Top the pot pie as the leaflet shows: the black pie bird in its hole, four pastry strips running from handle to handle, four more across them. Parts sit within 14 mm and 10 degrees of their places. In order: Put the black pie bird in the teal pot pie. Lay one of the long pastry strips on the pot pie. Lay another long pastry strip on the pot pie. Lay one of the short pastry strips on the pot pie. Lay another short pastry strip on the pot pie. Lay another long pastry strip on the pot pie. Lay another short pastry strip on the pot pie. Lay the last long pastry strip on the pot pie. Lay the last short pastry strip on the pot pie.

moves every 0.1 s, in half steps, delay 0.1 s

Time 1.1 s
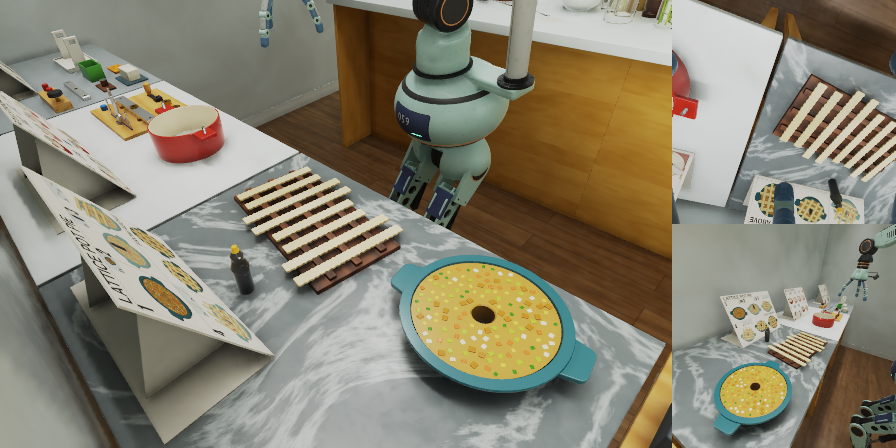C540 R467569514499600499554500416142t500418647i571541647m429541647e545480542

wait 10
B502502501
B505507505
B510514510
B516521515
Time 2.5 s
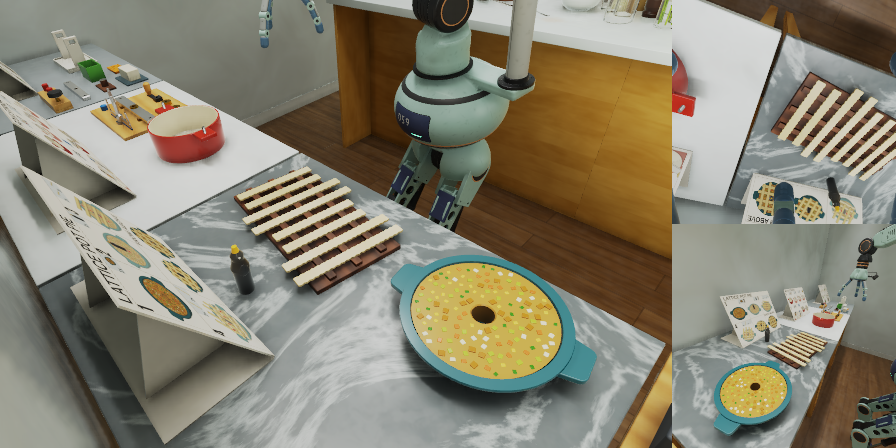C540 R467568511499600499555500416142t500418647i571541647m429541647e545480541

B520526519
B523530522
B525533524
B525534525
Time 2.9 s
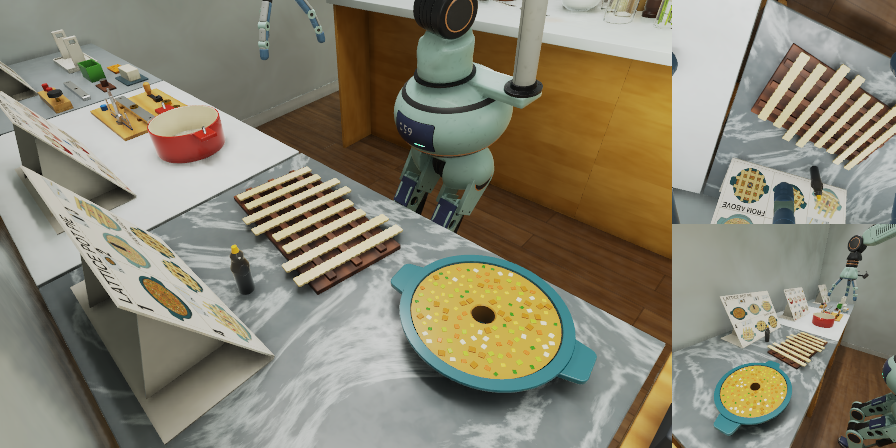C540 R469569490499600499560500420142t500418647i571541647m429541647e545480526

B525534524
B524532523
B522528521
B518524518
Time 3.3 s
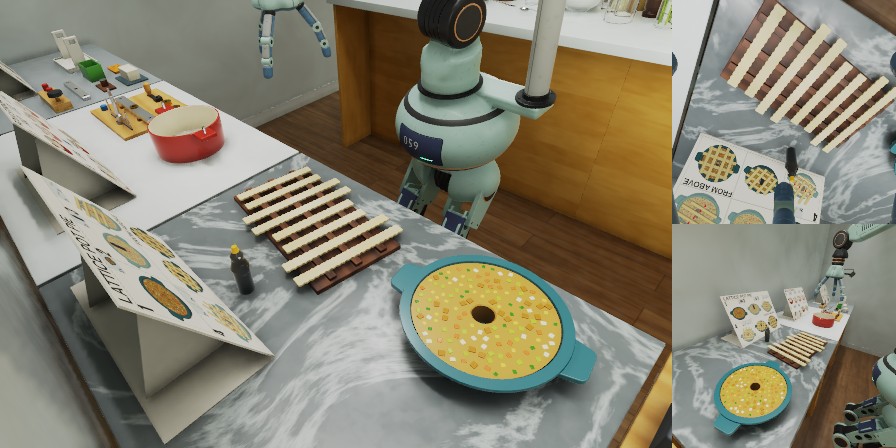C540 R472569465499600499565500424142t500418647i571541647m429541647e545480507

B514518513
B509512509
hold
hold
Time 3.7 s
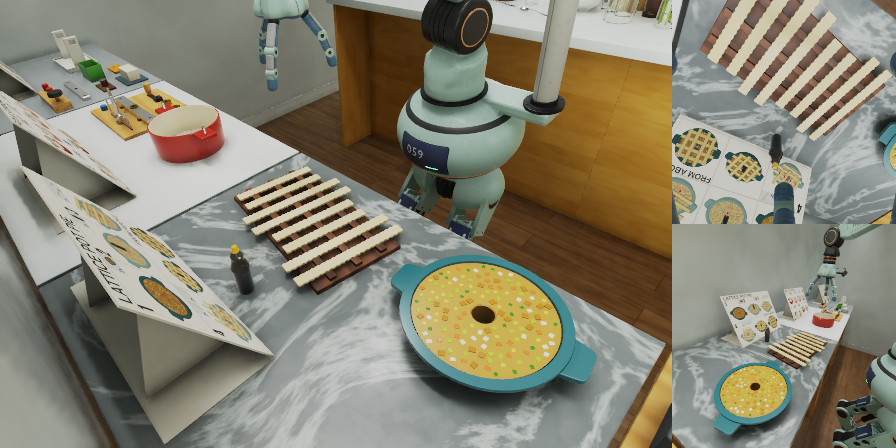C540 R475569453499600500568500427142t500418647i571541647m429541647e546480495

hold
hold
hold
R499502494t500504500i496498500m504498500
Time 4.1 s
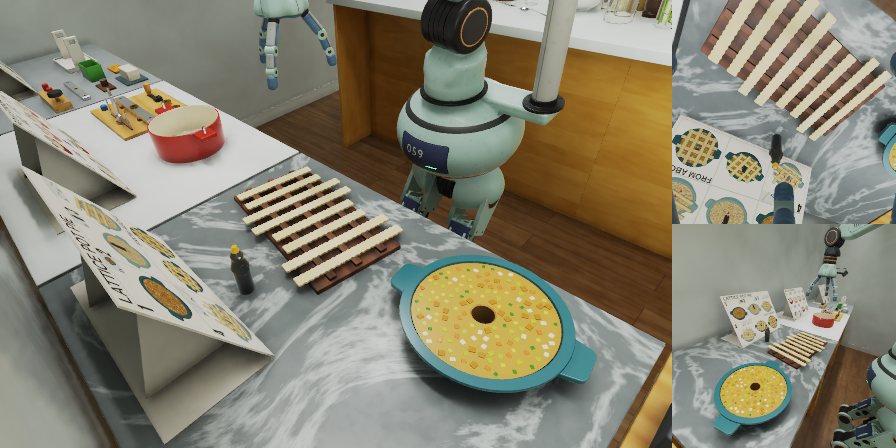C540 R475569454499600499568500427142t500418647i571541647m429541647e546480495

R496504491t500512500i490494500m510494500
R493510483500504500500i490494500m510494500
R489514474500508500500t500510499i491495499m509495499
R485518462500514500500t500507500i491495500m509495500
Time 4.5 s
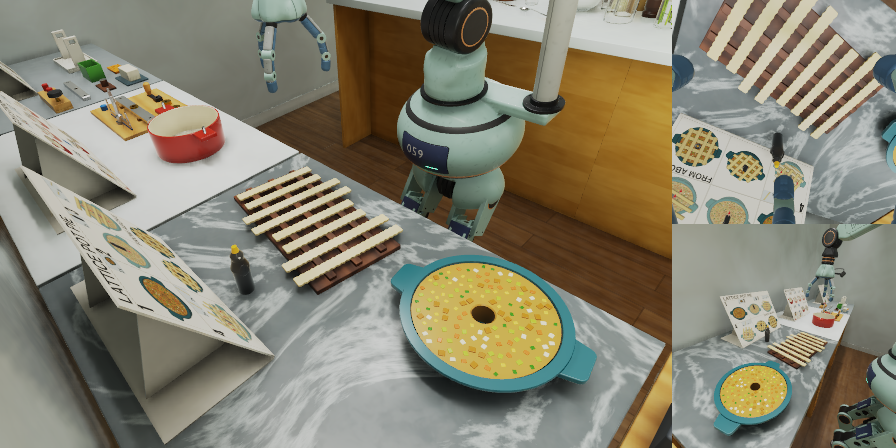C540 R474570451500600499566500425125t500429647i561535647m439535647e545481494

R481522453500524500500t500506500i490495500m510495500
R480526449500534500500t500505500i490494500m510494500
R480526449500542500500t500506500i490494500m510494500
R480526449500544502500t500507500i490494500m510494500
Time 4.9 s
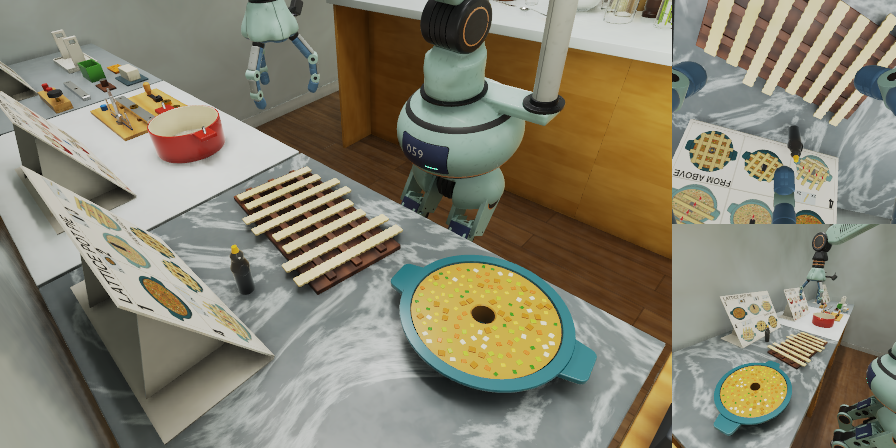C540 R469575441500600500550500413102t500437647i550529647m450529647e538484488

R480526447500544502500t500508500i490494500m510494500
R478526447498544500500t500508500i490494496m510494496
R478526447498544500500t500509500i490494492m510494492
R480524447498544500500t500509500i489494488m511494488
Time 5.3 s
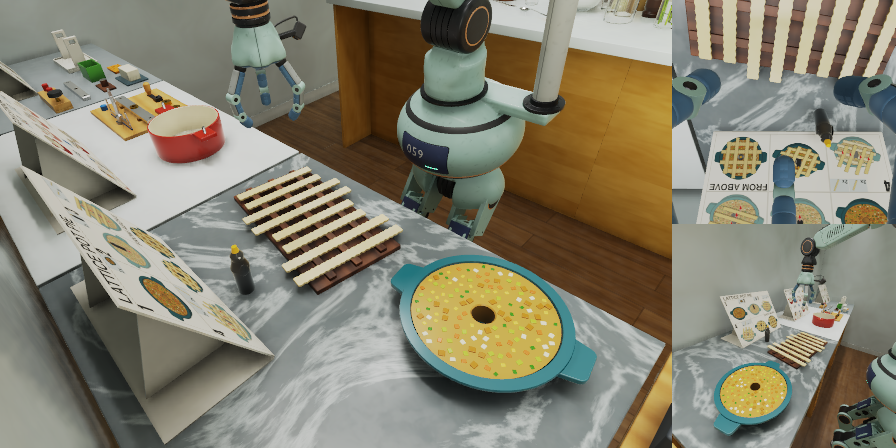C540 R465580429500600500518500402077t500446647i537521645m463522645e530489480

R480524447500546500500t500510498i491495489m509495489
R480526447500546502500t500512492i496498494m504498494
R480528447498544502500t500512489i497498497m503498497
R480528449498544500500t500512488
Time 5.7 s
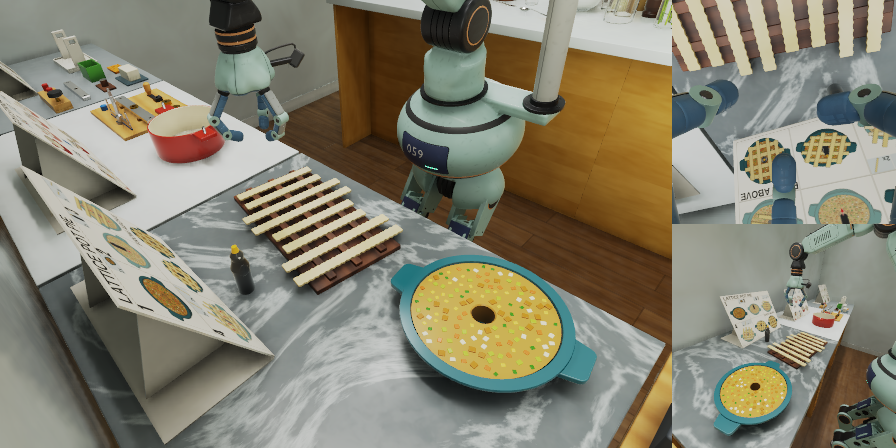C540 R460586417500600501483501401053t500460642i527516633m473516633e523496472

R478528451498544500500t500509496i495497497m505497497
R480530449500544500500t500498502i499500500m501500500
R480530449500544502500t500499499
R480532451498544502500t500501497i502501501m498501501
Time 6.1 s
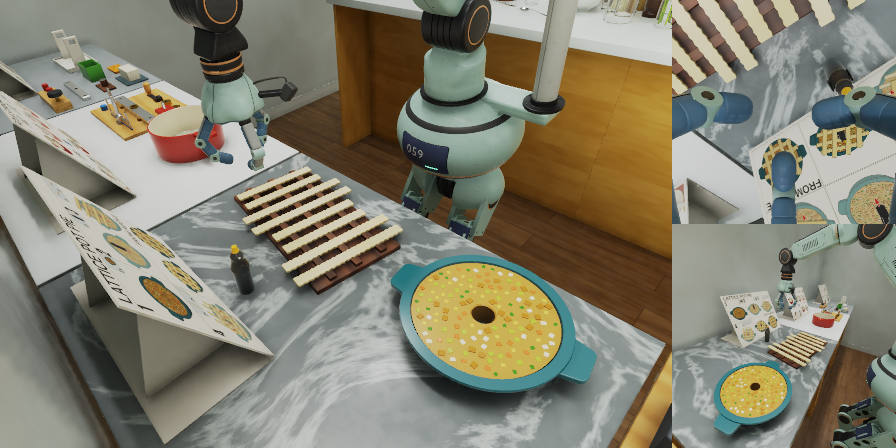C540 R456592406500600501451501413044t500467637i525514632m475514632e517505464

R480536451498544500500t500504497i495497497m505497497
R481538453498542500500t500501499i501500500m499500500
R481540455498540502500t500501499i498499499m502499499
R484544458500530502500t500500499i503502501m497502501
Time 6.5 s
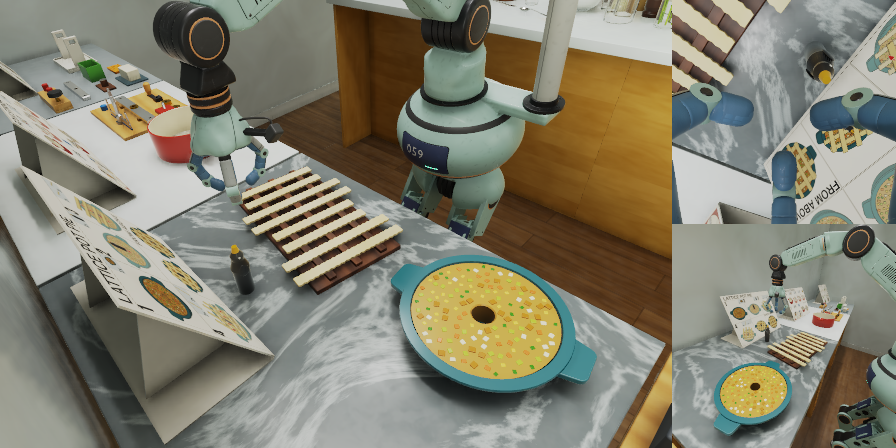C540 R451600395500600500426500433041t500470633i524514631m476514631e511516456

R485546464500520500500i502501501m498501501
R488544472498510500500
R492540481
R496534491
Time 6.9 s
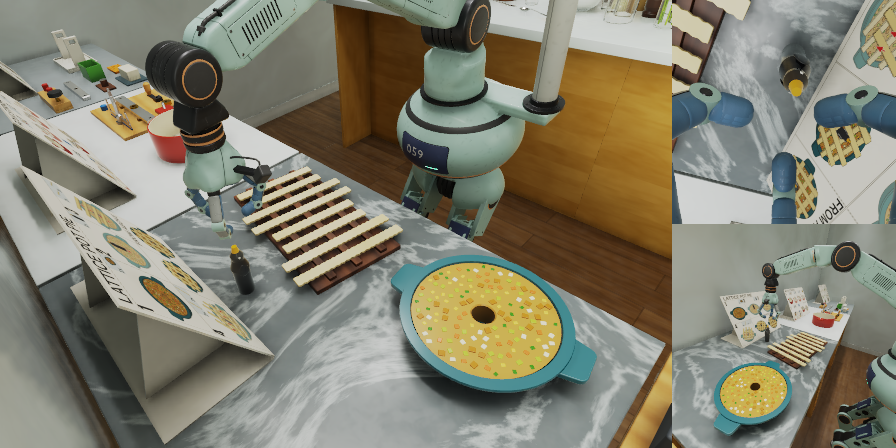C540 R449610388500600500417500444043t500470632i526515632m474515632e507528449

R499526496
R500518498
R500510500
R500504500
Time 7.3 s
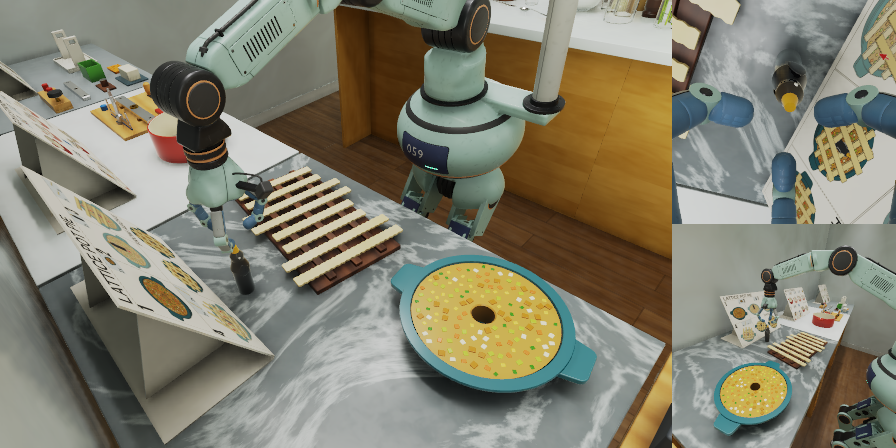C540 R448615387500600500418500443044t500470632i526515632m474515632e506531448

hold
R500500500
hold
R500502500
R498508500
R498520498
R495538497
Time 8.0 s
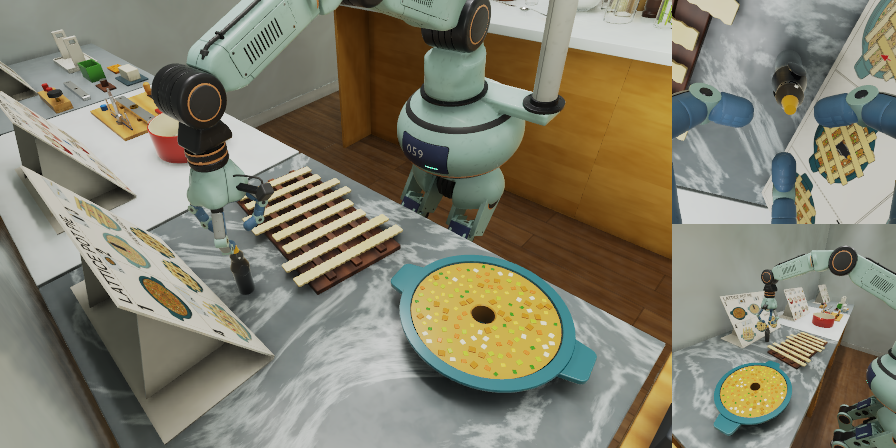C540 R448616387500600500418500443044t500470632i526515632m474515632e506532448

R495552497
R498556498
R498548498
R500534500
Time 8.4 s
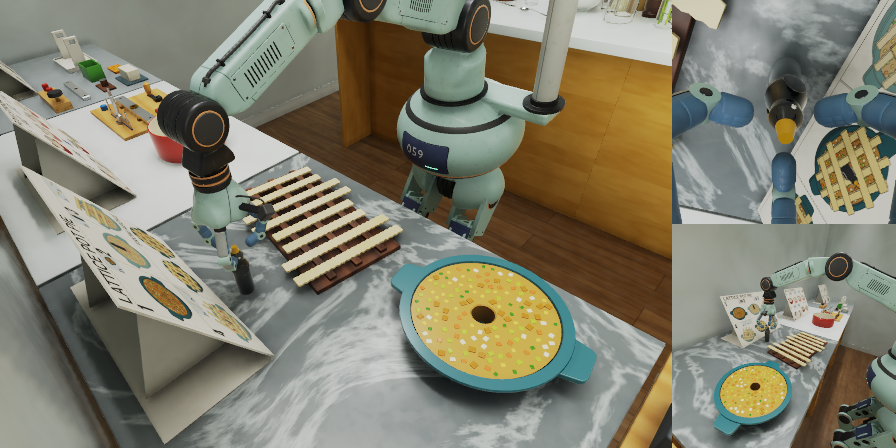C540 R447626387500600500418500443044t500470632i526515632m474515632e505537446

R500522500
hold
R500502500
hold
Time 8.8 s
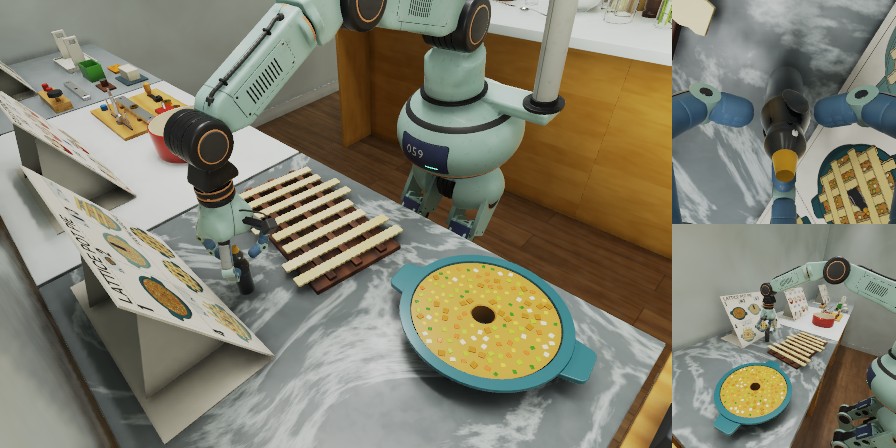C540 R447631387500600500418500443044t500470632i526515632m474515632e504540446

hold
R504492497
R507488497t500506500i496498500m504498500
R506490497
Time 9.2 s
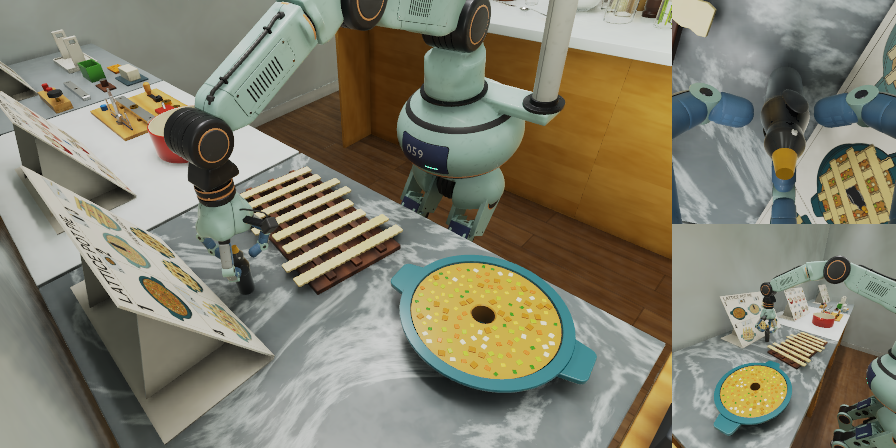C540 R448630386500600500418500443043t500470632i526515632m474515632e504540446

Ri496498500m504498500
Rt500503500i496498500m504497500
Rt500503500i496497500m504497500
Ri496497500m504497500
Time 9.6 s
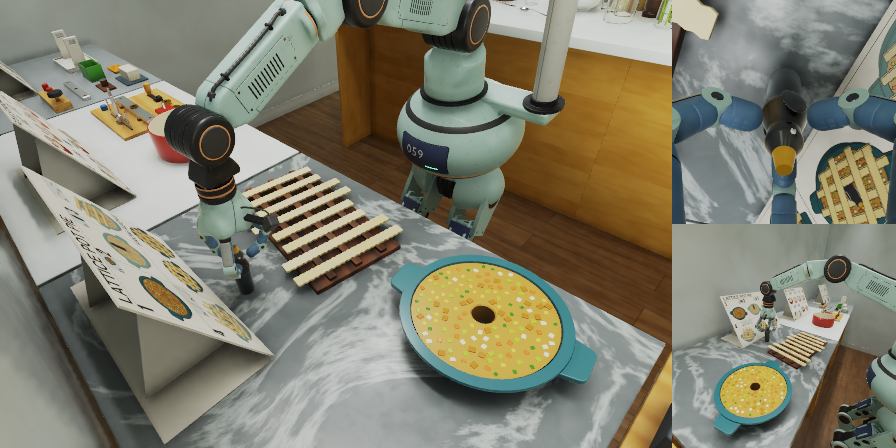C540 R448629386500600500418500443032t500476632i521512633m479512633e505539446

Rt500503500i496497500m504498500
Rt500503500i496498500m504498500
Rt500503500i496498500m504498500
Rt500504500i496498500m504498500
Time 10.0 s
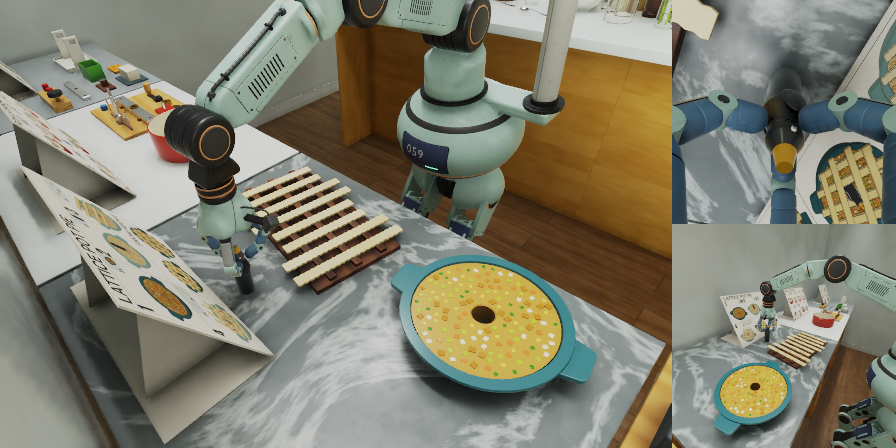C540 R448629386500600500418500443022t500480632i517509633m483509633e505539446

Rt500504500i499500500m501500500
Rt500499500i499500499m501500499
Rt500501498i496498497m504498497
Rt500502497i493496495m507496495
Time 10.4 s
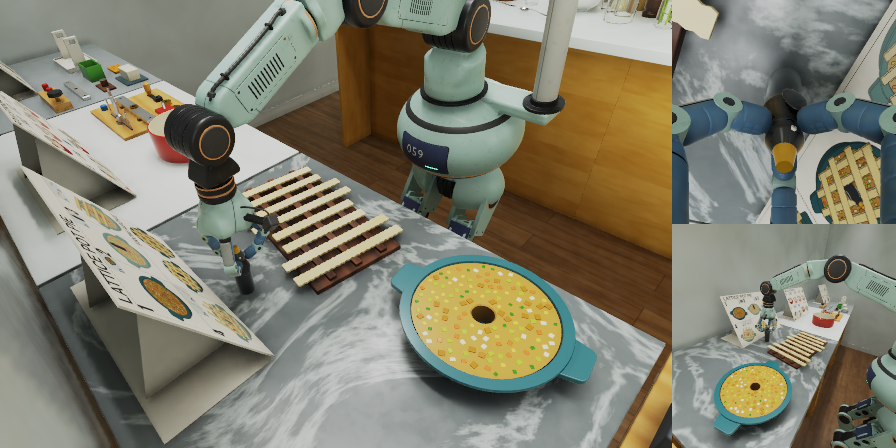C540 R448629386500600500418500443021t500482633i516509633m484509633e505539446

Rt500505497i492495495m508495495
hold
hold
R500488500
R500474500i492496495
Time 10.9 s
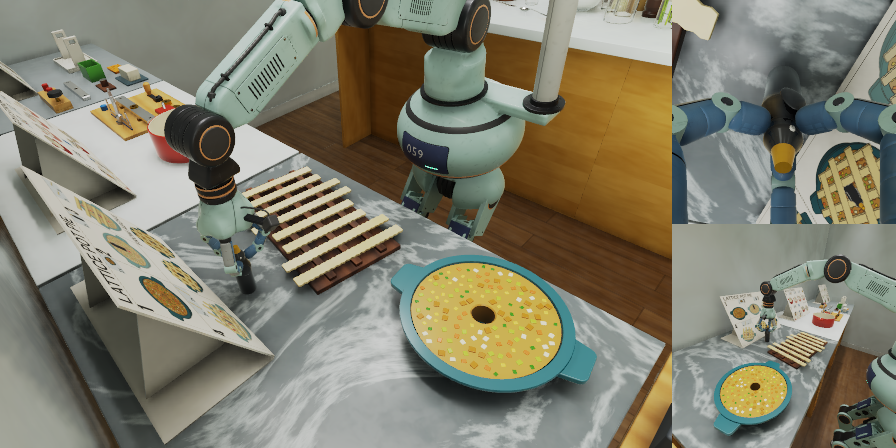C540 R448630386500600500418500443020t500482632i515508632m484508632e505539446

R500450500m508496495
R506430499
R531418490500496500500
R561422480500494500500
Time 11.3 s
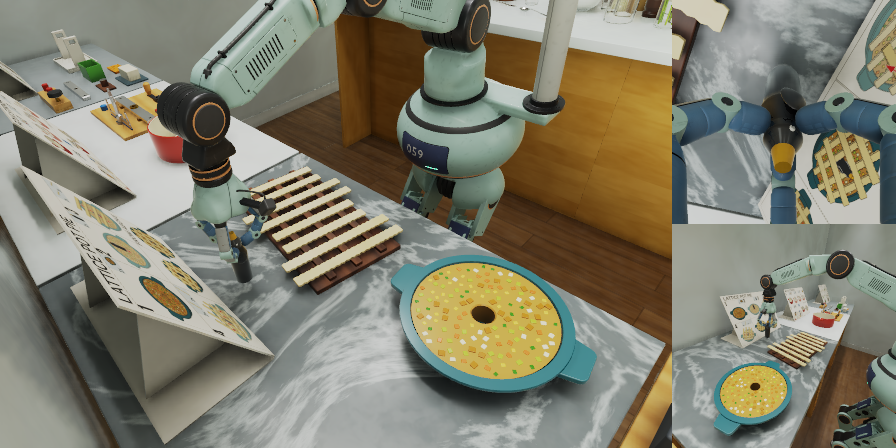C540 R449619386500600500418500443020t500482632i515508632m484508633e506534447

R590440473502492500500
R606460470502492500500
R614478466500492500500
R614488466500490498500
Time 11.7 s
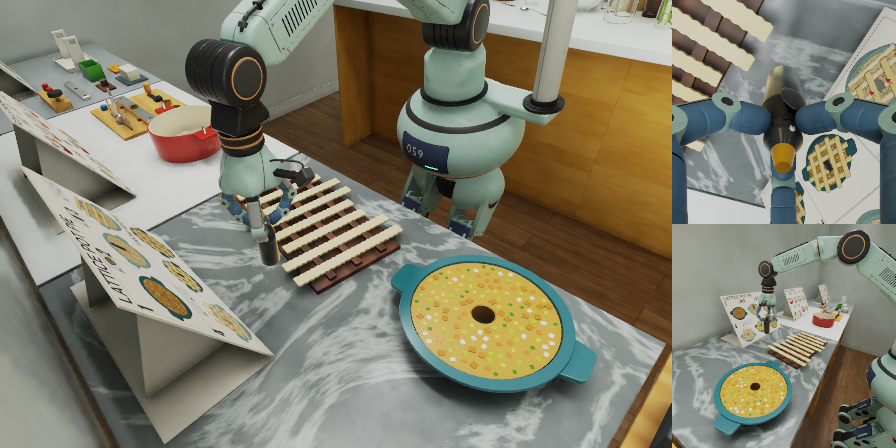C540 R467606381499600500421500439020t500482632i515508632m484508633e517520447

R616492466500490498500
R616496466500492500500
R618500465502492500500
R616500466502490498500
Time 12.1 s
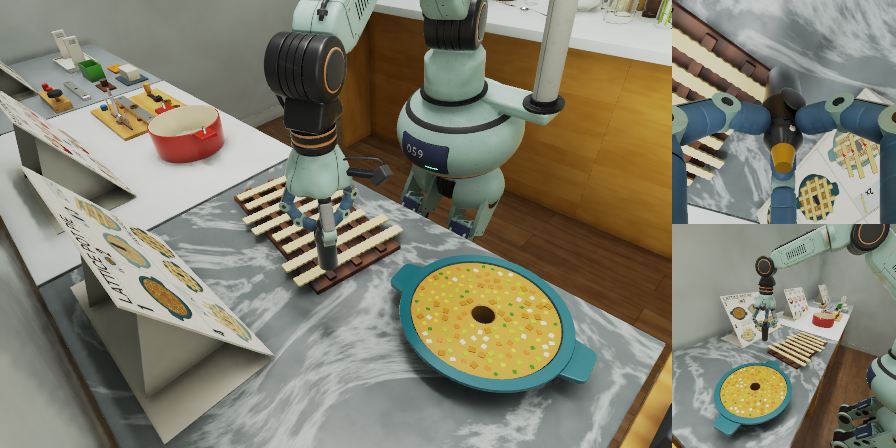C540 R492604373499600500425499434020t500482632i515508632m484508632e529512446

R614500466500490498500
R616500466500490498500
R616502466500490498500
R614506466500492500500
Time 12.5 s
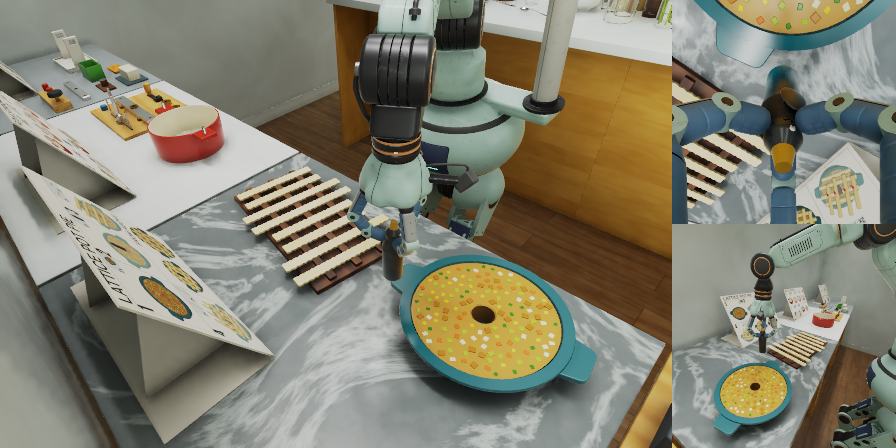C540 R517605366500600500430500428020t500482632i515508632m484508632e540510443

R606510468500494500500
R596514471500494498500
R575520478
R554524484
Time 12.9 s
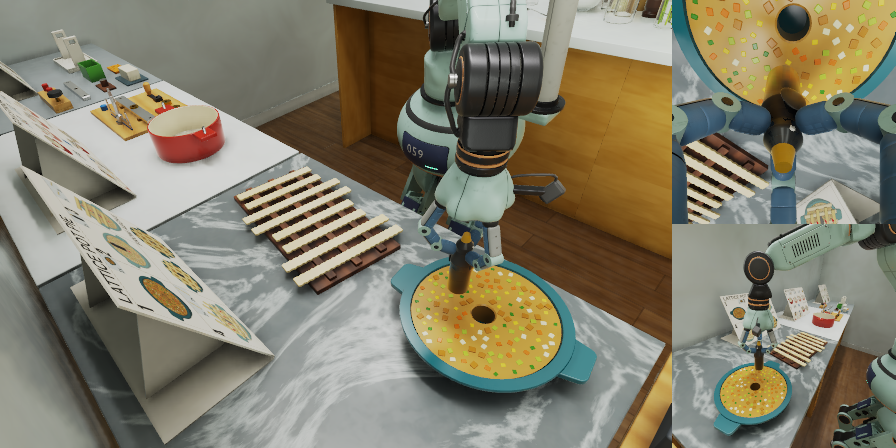C540 R541607359500600500434500425020t500482632i515508632m484508632e550512438

R529522492
R512518498
R502510500
hold
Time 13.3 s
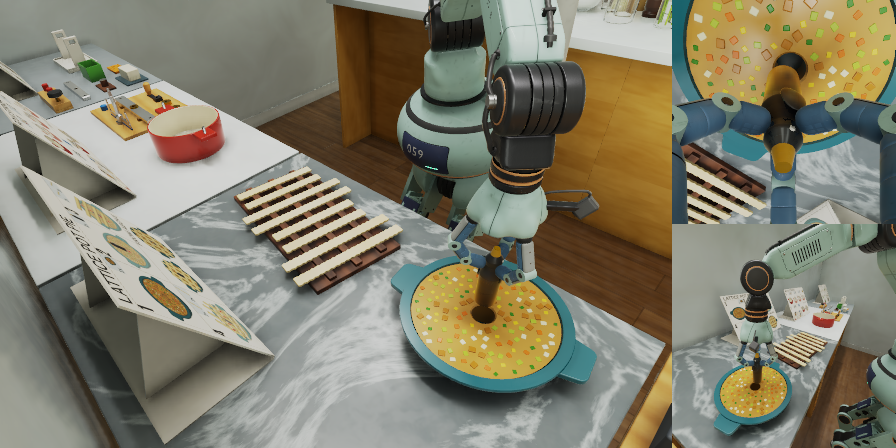C540 R549612356500600500435500424020t500482632i515508632m484508632e554514435

hold
hold
R500504498
R499512494
R500520492
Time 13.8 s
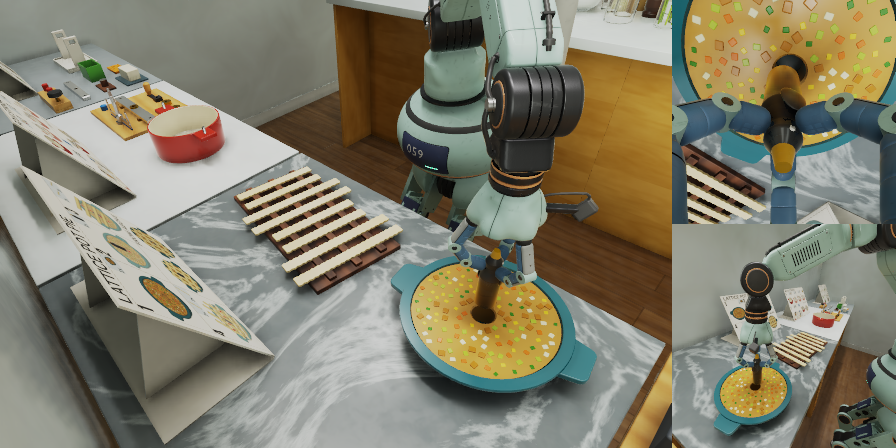C540 R549612356500600500435500424020t500482632i515508632m484508632e553515435

R500526492
R501528494
R500530498
R500530500498500500500
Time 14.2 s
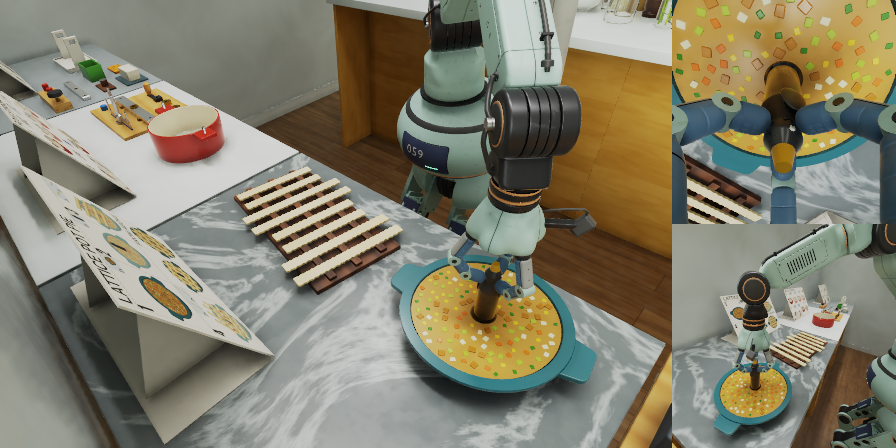C540 R549617355500600500435500424020t500482632i515508632m484508632e553518433

R500530500
R500530502
R500528500
R500520500
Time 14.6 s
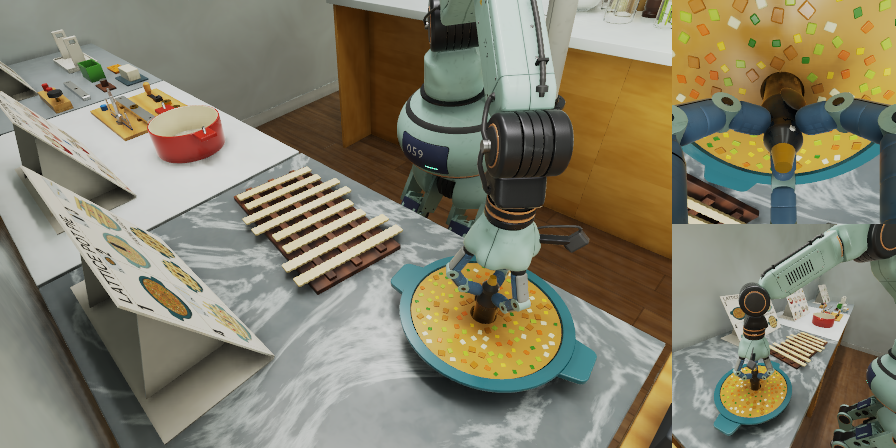C540 R549624355500600500434500424020t500482632i515508632m484508632e553521431

R500512500
R500506500
hold
hold
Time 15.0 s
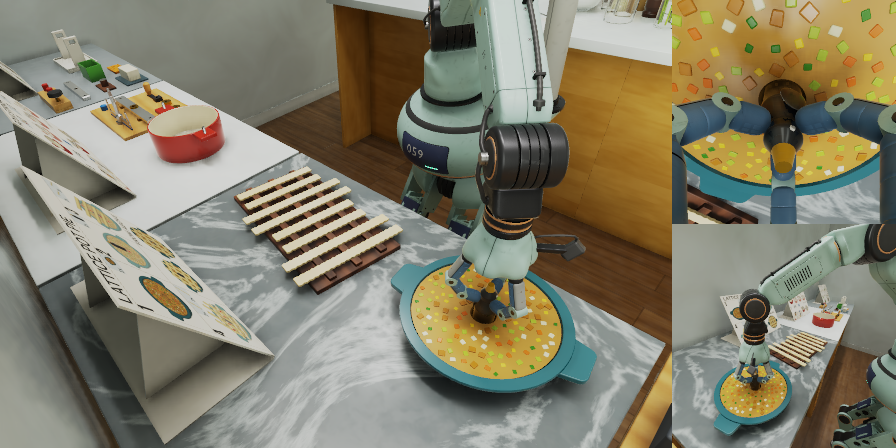C540 R549628354500600500434500424020t500482632i515508632m484508632e553522430

hold
Rt500502499i496498498m504498498
Rt500500499i499500500m501500500
Rt500498500i502501500m498501500
Rt500495500i504502500m496502500
Rt500489501i510506500m490506500
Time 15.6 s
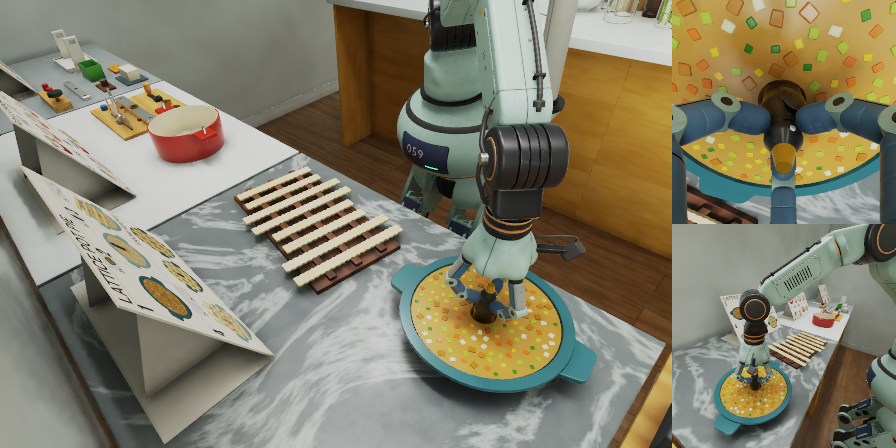C540 R549628354500600500434500424021t500481632i516509633m484509633e553522430

Ri510506500m490506500
Rm493505500
Ri503502500m497502500
Ri501501500
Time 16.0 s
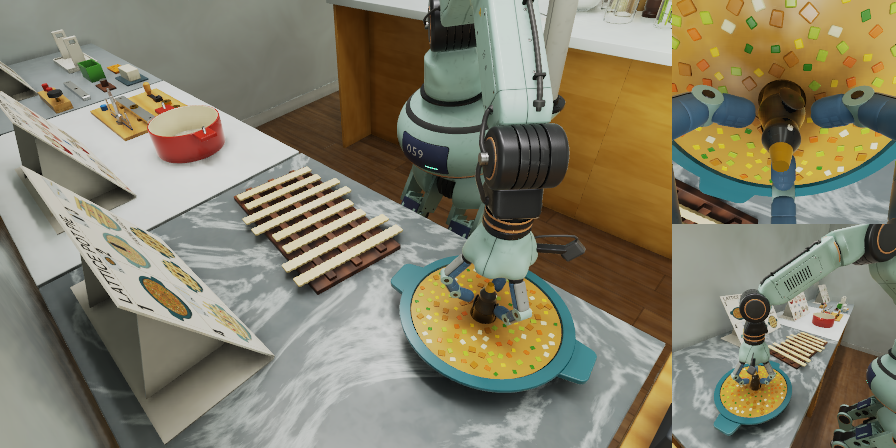C540 R549628354500600499434500424041t500471633i524514633m475514633e553522430

hold
hold
R500488500
R498472500
R494448503
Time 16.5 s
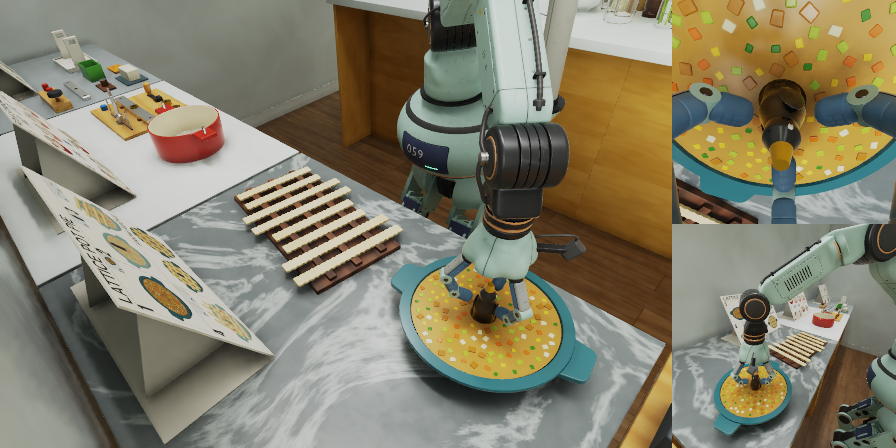C540 R549627354500600500434500424044t500470633i526515633m474515633e553522430

R488432510500502500500
R462434536502508500500
R438450559502518500500
R431468564500540500500
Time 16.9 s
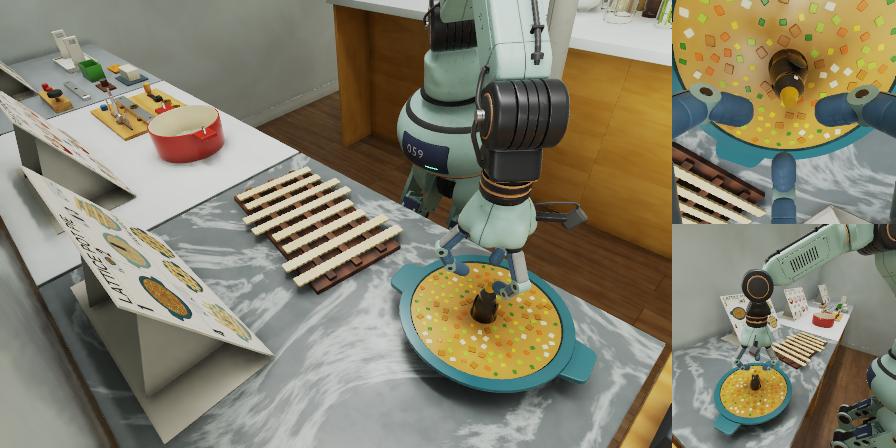C540 R545614358500600500433500426044t500470633i526515633m474515633e552514436

R434482561500558500500
R438492559502566502500
R439496556502568502500
R439498556500570500500
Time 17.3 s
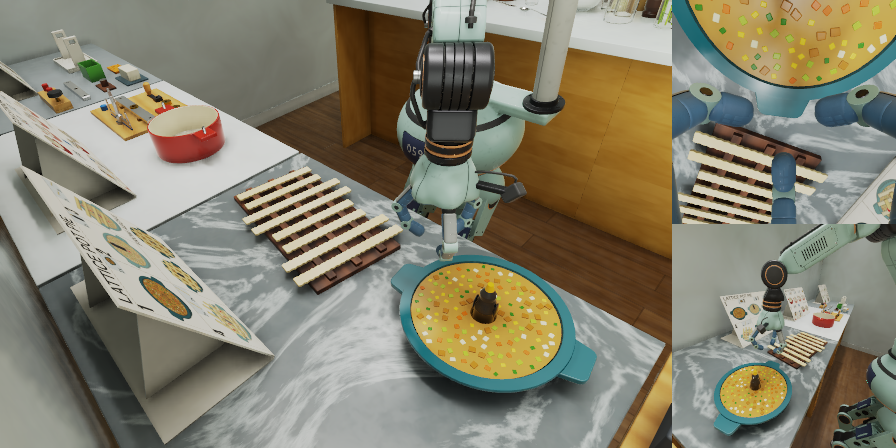C540 R530609372500600499410500457044t500470633i526515633m474515633e545505446

R439500556500570500500
R439506556502570502500
R439512556502570502500
R441520554500570500500
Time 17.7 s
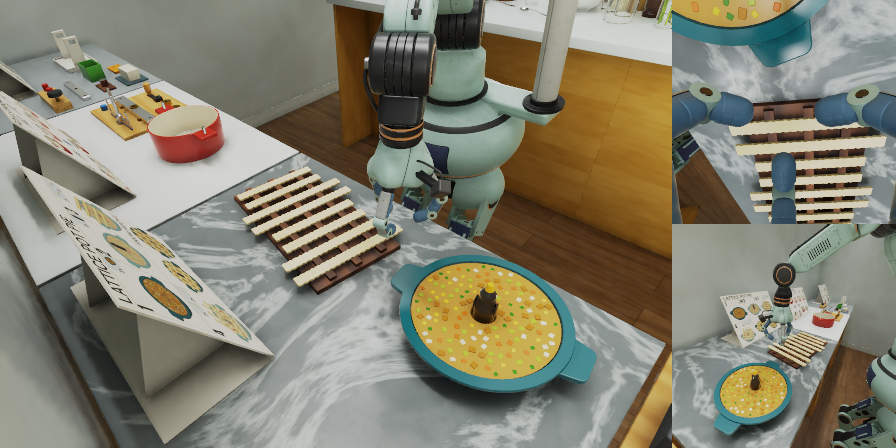C540 R517610384500600500400500509044t500470633i526515633m474515633e540500453

R445528553500568500500
R448540549502568502500
R453552543500568502500
R464568535500560502500
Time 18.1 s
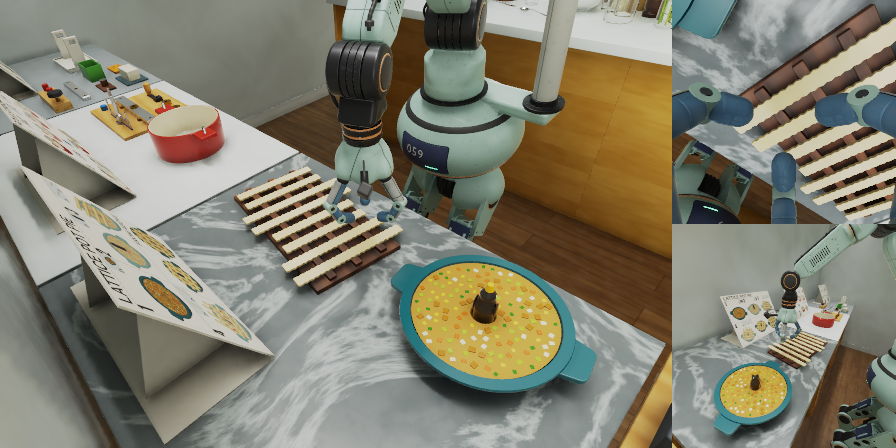C540 R504616396500600500419500558044t500470633i526515633m474515633e534500457

R472576526500548500500
R483574516500528500500
R493564507
R499546504
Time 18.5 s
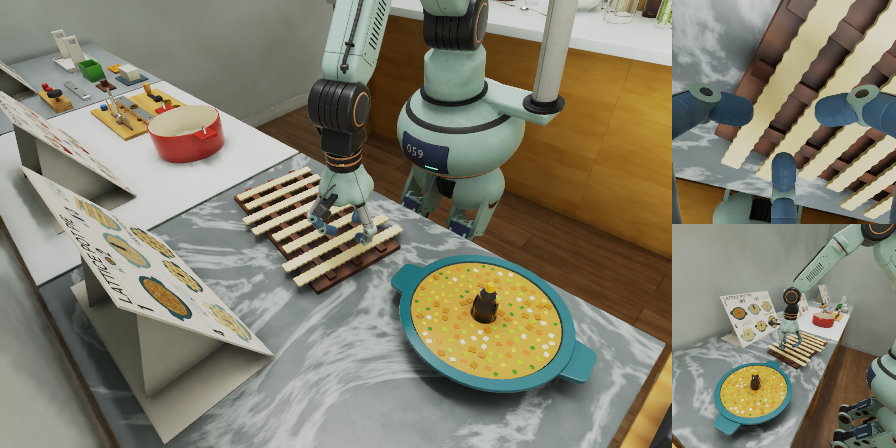C540 R498631401501600500445501583044t500470633i526515633m474515633e527506453

R500528502500500502500
R500512500
hold
hold
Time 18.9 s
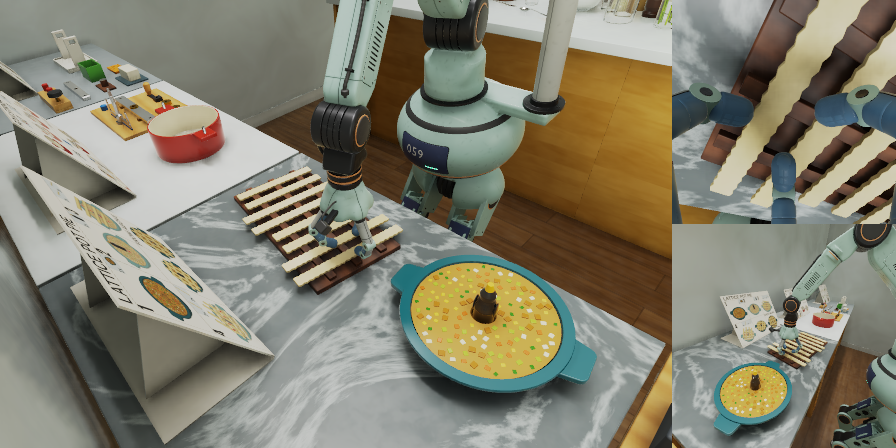C540 R497639402500600500445500584044t500470633i526515633m474515633e526510450

hold
R500504498
R497508494
R495510495
R495508497500498500500
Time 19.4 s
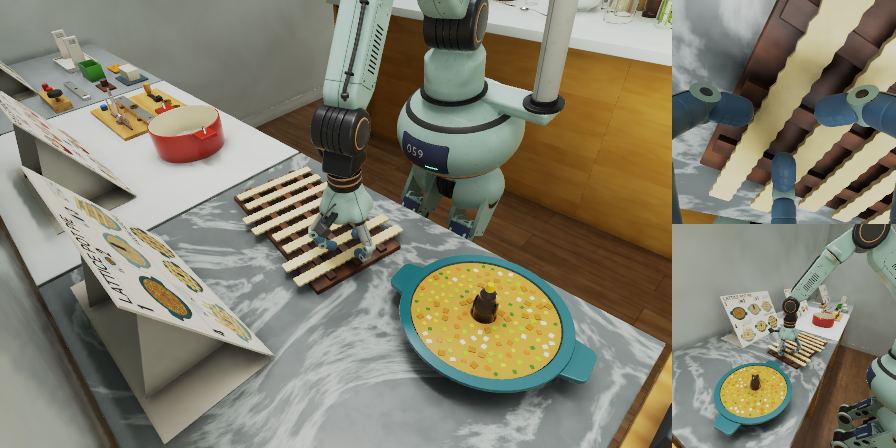C540 R497640401500600500445500584044t500470633i526515633m474515633e525511450

R497508496
R500510498
R500512500
R500510500
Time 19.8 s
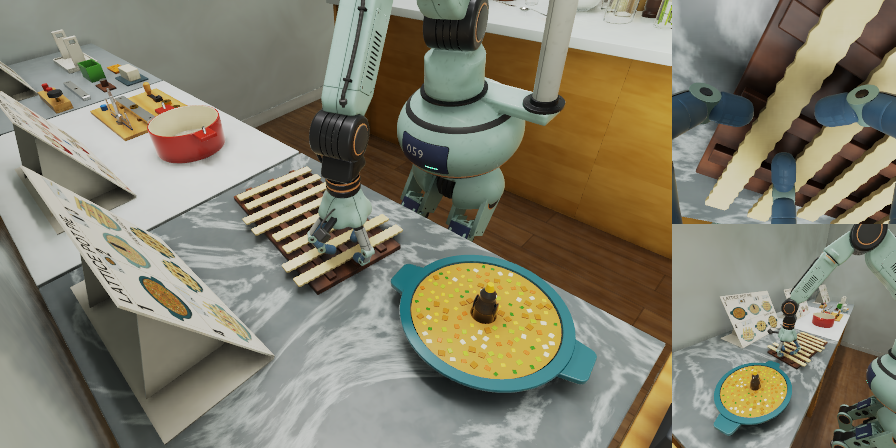C540 R497642401500600500444500583044t500470633i526515633m474515633e525512448

R500508500
R500508500
R500510500
R500500500
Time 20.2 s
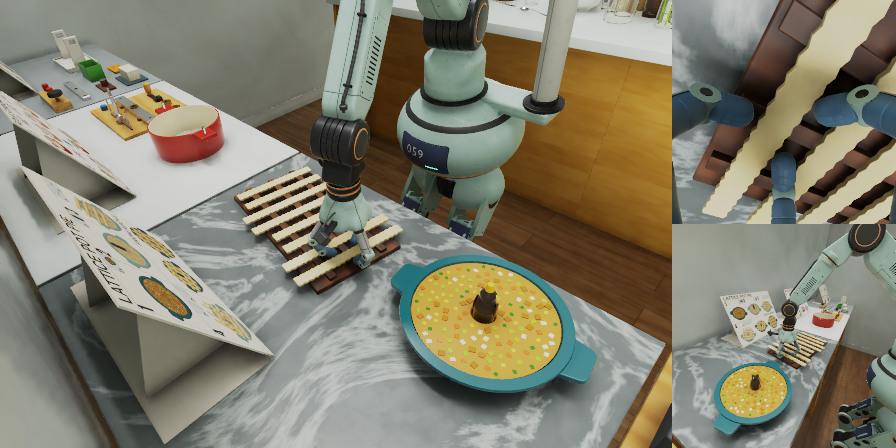C540 R497644401500600500444500583044t500470632i526515633m474515633e524514448

hold
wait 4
R500498502
R500496502500502500500t500506500i495497500m505498500
hold
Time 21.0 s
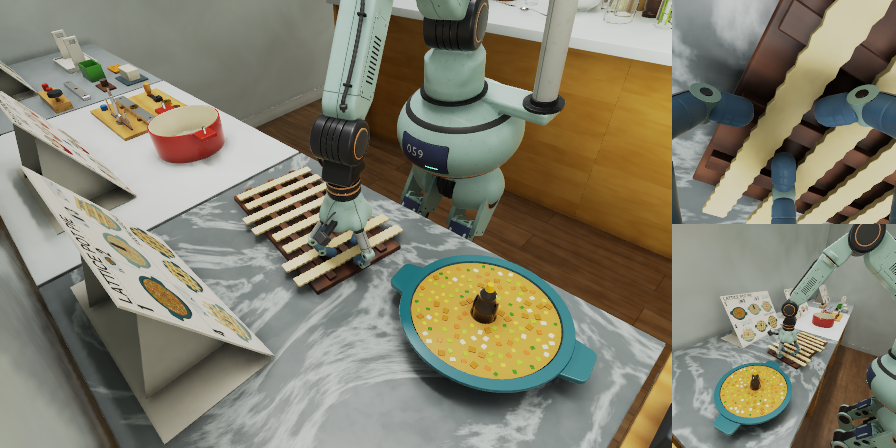C540 R497643401500600500444500583044t500470633i526515633m474515633e524513448

Rm505497500
Rt500504500i495497500m504497500
Ri495497500m504497500
Rt500503500m505497500
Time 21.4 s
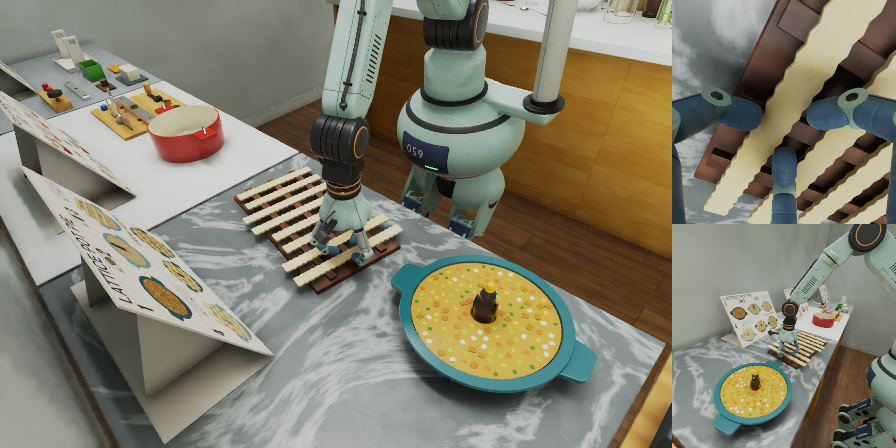C540 R497643401500600500445500584032t500476633i521512633m479512633e524513448

Rt500498500i500500499m505497500
Ri501500499m505497499
Rm505496499
Rt500502499i497498499m501498498
